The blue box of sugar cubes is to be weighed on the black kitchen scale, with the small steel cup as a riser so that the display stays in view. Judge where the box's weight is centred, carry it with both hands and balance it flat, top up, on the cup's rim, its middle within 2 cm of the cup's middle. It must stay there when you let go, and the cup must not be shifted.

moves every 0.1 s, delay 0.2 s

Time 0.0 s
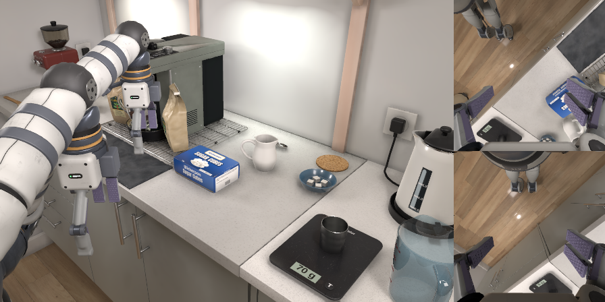C528 R448598375500600500498500600120e434567314 L453599451500600500497500600120e426565394

hold
L505502505500503499500
L513506514499507498500
L520510523499511497500
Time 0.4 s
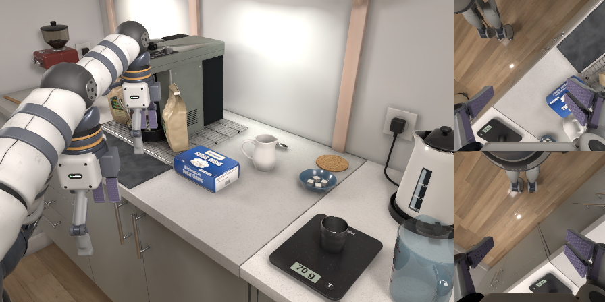C528 R448598375500600500498500600120e434567314 L453599451500600500498500600120e426565394

L525514528499514496500
L528518532499516496500
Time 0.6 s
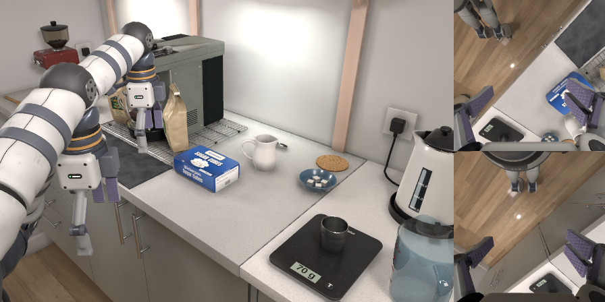C528 R448598375500600500498500600120e434567314 L457600455501600499504501600120e427565397

L532521535499517495500
L533524537499518494500e515509542
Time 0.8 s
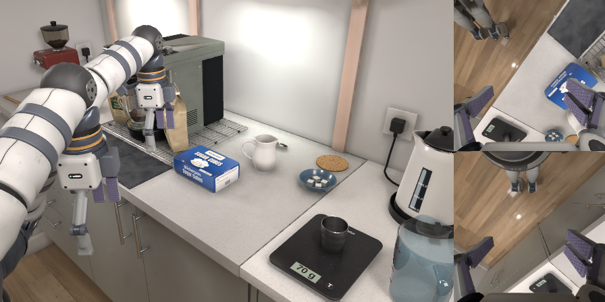C528 R448598375500600500498500600120e434567314 L462603461504600498515502599120e428565403

L534527537499518494500
L533529536499518494500
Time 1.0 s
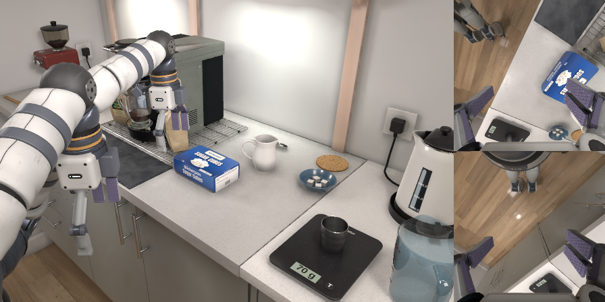C528 R448598375500600500498500600120e434567314 L469608468506600495527503596120e431565412

L531530534499518494500
L528531531499517494500
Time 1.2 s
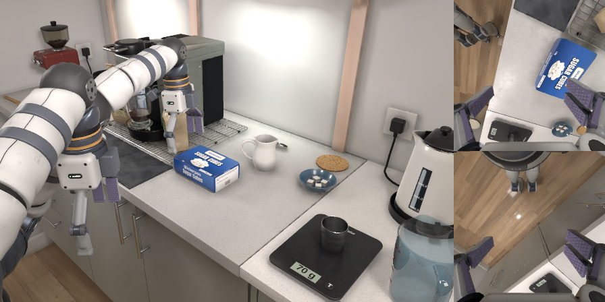C528 R448598375500600500498500600120e434566314 L476614475509599493540503592120e435568421

L525532528499516495500
L520530522499514495500
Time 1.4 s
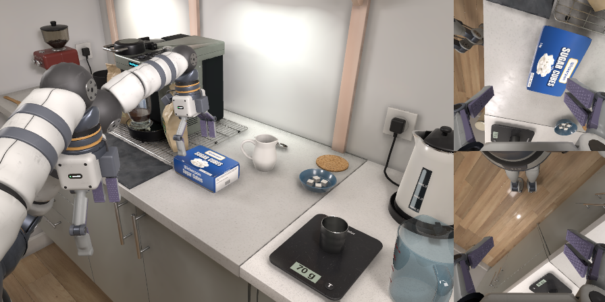C528 R448598375500600500498500600120e434566314 L482620482511599490552503585120e437573431

L515527516499512495500
L509519510500509496500
